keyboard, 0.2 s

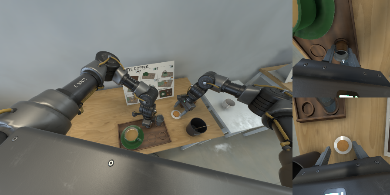R 234 629 336, -32 94 -13, -36 0 93, 69. L 18 662 252, 5 100 -2, 29 0 96, 38. Base. Head 11 54. Camera 1566, 0 81 58, 100 0 0

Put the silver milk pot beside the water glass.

L> a1 f5 x6
